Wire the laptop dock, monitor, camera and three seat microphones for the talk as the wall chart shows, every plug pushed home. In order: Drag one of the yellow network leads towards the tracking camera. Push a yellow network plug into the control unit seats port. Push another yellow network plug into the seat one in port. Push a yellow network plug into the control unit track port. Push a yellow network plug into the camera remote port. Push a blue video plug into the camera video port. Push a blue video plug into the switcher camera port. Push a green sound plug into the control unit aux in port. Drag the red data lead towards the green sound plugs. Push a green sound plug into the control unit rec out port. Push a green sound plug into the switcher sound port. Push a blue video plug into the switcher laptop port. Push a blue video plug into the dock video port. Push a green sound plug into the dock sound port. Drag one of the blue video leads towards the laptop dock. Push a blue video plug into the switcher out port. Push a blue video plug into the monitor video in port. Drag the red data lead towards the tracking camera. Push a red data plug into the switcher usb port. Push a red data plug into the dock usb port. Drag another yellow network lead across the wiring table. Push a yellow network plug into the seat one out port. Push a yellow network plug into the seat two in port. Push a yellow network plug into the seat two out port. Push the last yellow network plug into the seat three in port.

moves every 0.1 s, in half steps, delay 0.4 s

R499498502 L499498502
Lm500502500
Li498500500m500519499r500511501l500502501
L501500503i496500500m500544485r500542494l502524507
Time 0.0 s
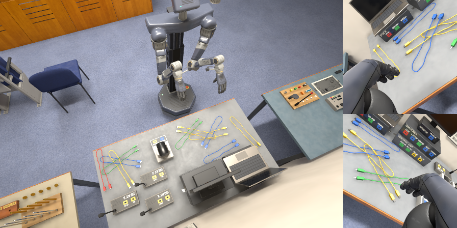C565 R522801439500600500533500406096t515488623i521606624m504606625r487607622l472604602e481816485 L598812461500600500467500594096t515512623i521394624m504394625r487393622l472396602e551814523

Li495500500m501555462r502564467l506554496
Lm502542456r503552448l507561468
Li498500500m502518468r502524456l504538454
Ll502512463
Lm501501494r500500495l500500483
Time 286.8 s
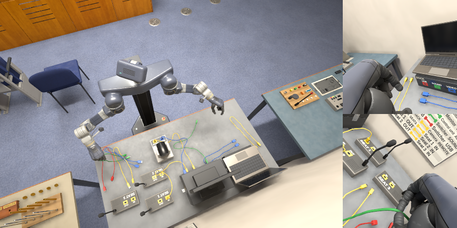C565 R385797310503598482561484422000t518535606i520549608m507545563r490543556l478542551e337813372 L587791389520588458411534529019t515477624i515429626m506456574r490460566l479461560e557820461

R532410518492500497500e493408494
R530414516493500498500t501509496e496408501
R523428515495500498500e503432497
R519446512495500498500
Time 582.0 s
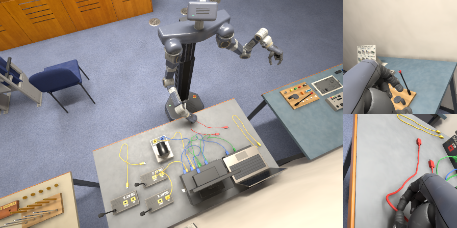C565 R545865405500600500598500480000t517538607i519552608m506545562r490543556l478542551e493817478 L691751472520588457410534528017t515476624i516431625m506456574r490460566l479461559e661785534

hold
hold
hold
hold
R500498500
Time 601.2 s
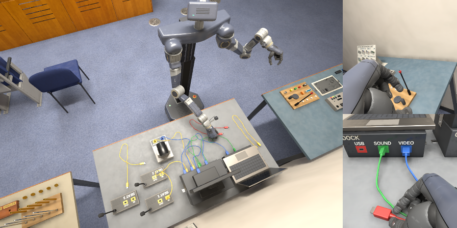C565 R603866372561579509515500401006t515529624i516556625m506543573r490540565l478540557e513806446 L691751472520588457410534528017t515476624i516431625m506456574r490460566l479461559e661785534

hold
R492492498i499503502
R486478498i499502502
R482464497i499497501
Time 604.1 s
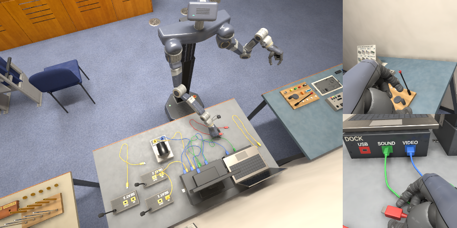C565 R607866374562578506510500400012t516527624i515566625m506543574r490540566l479539559e517807449 L692751472520588457410534528017t515476624i516431625m506456574r490460566l479461559e661785534

Rt500502499i500497499
Rt500509497i501491497m500500498r500501498l500500499
Rt501516494i502485494m500500497r500500497l500500497
Rt501512496i502489496
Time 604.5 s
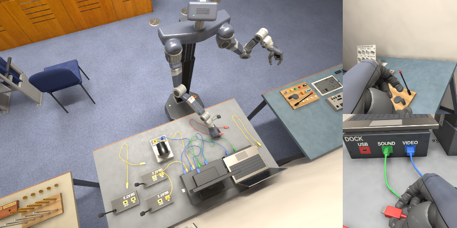C565 R607866374562578506510500400006t515531625i515562626m506543574r490540566l479539559e516807449 L692751472520588457410534528017t515476624i516431625m506456574r490460566l479461559e661785534

Rt500508498i501492498m500500497r500500497l501500497
Rm500500497r500500497l501501498
Rm500500497l501501498
Rt501508498m500500497r499500497l500500498
hold
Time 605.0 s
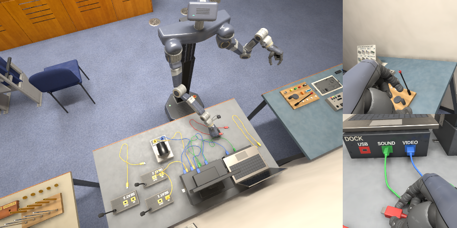C565 R607866374562578506510500400004t515532624i516560625m506544572r491540563l479539557e516807449 L692751472520588457410534528017t515476624i516431625m506456574r490460566l479461559e661785534

R496496500m500500497r500500497l500500498
R494474500500498500500
R492448498m500500497r500501498l500501498
R488420494500496500500
R482400493500494500500m500501497l500501499e474498489
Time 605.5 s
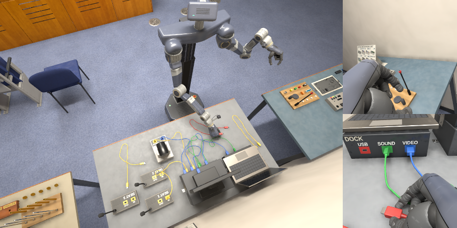C565 R607866374562578506510500400005t515532624i515561625m507544568r490540560l479540554e516807449 L692751472520588457410534528017t515476624i516431625m506456574r490460566l479461559e661785534

R480388493500492500500t501510498i502491497r500501499l500501499e475492483
R480386493500492500500t501512497i502489496e483490479
R486390494t501514496i502487495r500502499
R494398498t501516494i502485494
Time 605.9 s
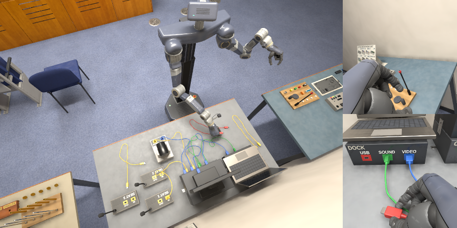C565 R606856373561579507511500401005t515532624i515561625m507544565r490540557l479541552e513808449 L692751472520588457410534528017t515476624i516431625m506456574r490460566l479461559e661785534

R498418500502498500500t502518493i503483493
R498442500t502515495i503485495
R496470500t501513496i502487496
Rt501507498i501492498
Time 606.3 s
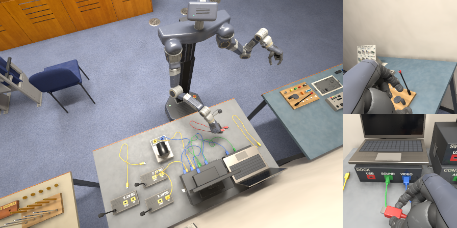C565 R602832372561579509516500401005t515532624i516560625m507545563r490542556l478542551e509807446 L691751472520588457410534528017t515476624i516431625m506456574r490460566l479461559e661785534

hold
R498500502
hold
hold
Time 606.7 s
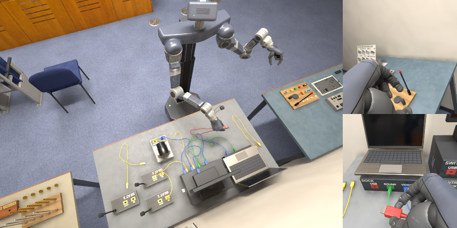C565 R602819372561579510517500401005t515533624i516560625m507545563r490543556l478542551e510804442 L692751472520588457410534528017t515476624i516431625m506456574r490460566l479461559e661785534

hold
hold
hold
B503500500
B512498500
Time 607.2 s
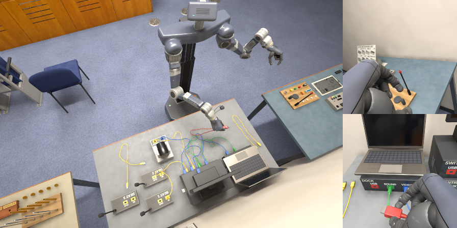C565 R602819372561579511517500401005t515532624i516561625m507545563r490543556l478542551e510804442 L692751472520588457410534528017t515476624i516431625m506456574r490460566l479461559e661785534

R498500500 B524496500
B535494500
B543493499
B547492499
B548492499
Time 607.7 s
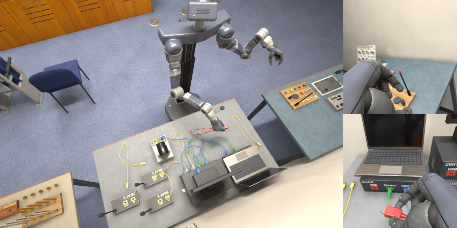C565 R603819370561579510517500401005t515532624i516561625m507545563r490543556l478542551e511804441 L692750471520588457410534528017t515476624i516431625m506456574r490460566l479461559e662785532

B544492500
B537494500
B528496500
B517497500
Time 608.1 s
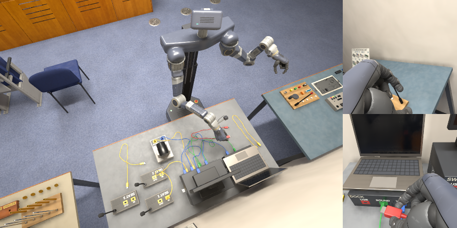C565 R607820349561579511516501401005t515532624i516561625m507545563r490543556l478542551e514804423 L697751449520588458410534529017t515476624i516431625m506456574r490460566l479461559e666785514

hold
hold
hold
hold
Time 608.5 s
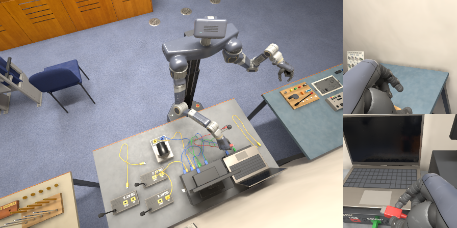C565 R610820335561579511516501401005t515532624i516561625m507545563r490543556l478542551e518805407 L700751435520588458410534529017t515476624i516431625m506456574r490460566l479461559e669785498

hold
hold
hold
hold
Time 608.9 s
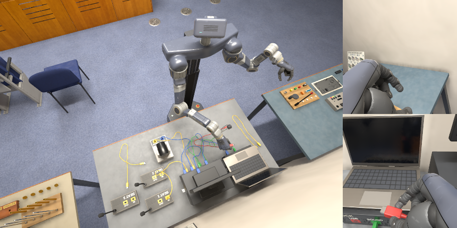C565 R610819336561579510516500401005t515532624i516561625m507545563r490543556l478542551e518805406 L699750436520588457410534528017t515476624i516431625m506456574r490460566l479461559e669785497

hold
hold
hold
hold
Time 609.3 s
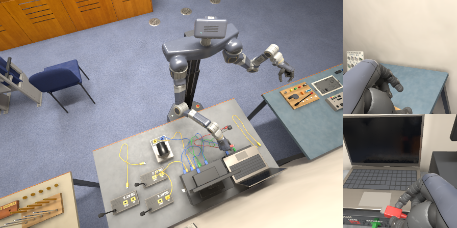C565 R611820334561579511516501401005t515532624i516561625m507545563r490543556l478542551e518804405 L700751434520588458410534529017t515476624i516431625m506456574r490460566l479461559e669785496

R494488498500510500500
R490476498500522500500
R484478499500530500500 L496498502
R476486497500536500500
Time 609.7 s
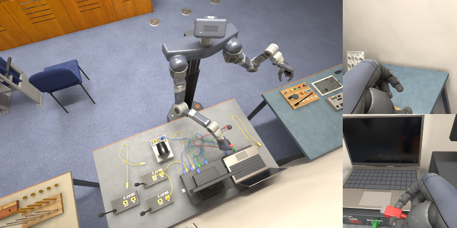C565 R610819335561579510516500401005t515532624i516561625m507545563r490543556l478542551e518804406 L700751435520588457410534528017t515476624i516431625m506456574r490460566l479461559e669785496

R468494493500540500500t502508498r499501500
R464502491500544500500
R456512490500550500500t502509498i501490497
R448520488500556500500t501511497i501489496
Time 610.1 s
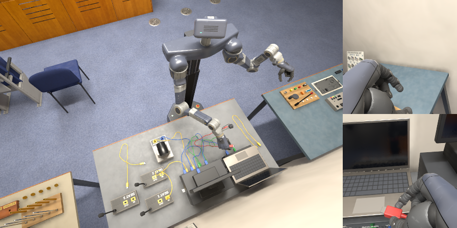C565 R608816334562579500499501400005t515532624i516561625m507545563r490543556l478542551e520805407 L700751435520588457410534528017t515476624i516431625m506456574r490460566l479461559e669785496

R442528488500560500500t502514496i502487495
R440534488500562502500t502516495i503485494
R440540488500562502500t502518494i503483493
R441546486498560500500t501520493i503481493e516494493
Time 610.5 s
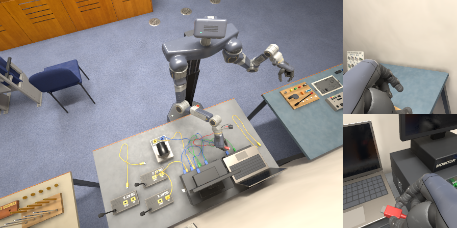C565 R600817330558579479464501407006t516532624i516560625m507545563r490543556l478542551e522808411 L700751435520588457410534528017t515476624i516431625m506456574r490460566l479461559e669785496

R443552486500558500500t501516494i502485494
R449554484500554500500t501514495i502487495
R469548479500540500500t500507498i501492498r500500499
R485536479500522500500
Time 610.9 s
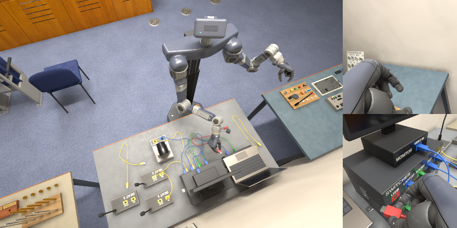C565 R587825327542579455427500432005t517532624i516560625m507545563r490543556l478542551e525809414 L700751435520588457410534528017t515476624i516431625m506456574r490460566l479461559e669785496

R495518486500508500500t500509498i501491497
R496506496t500508498i501492497
hold
hold
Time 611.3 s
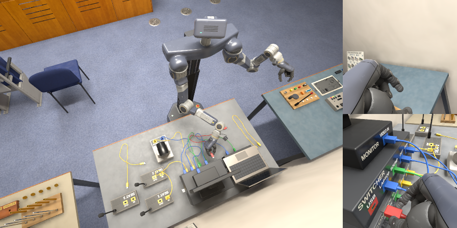C565 R577837321524579443408500461006t516532624i516561625m507545563r490543556l478542551e530805411 L700751435520588457410534528017t515476624i516431625m506456574r490460566l479461559e669785496

hold
R500498494504498502500
R503498486508496504500
R503498484508496506500
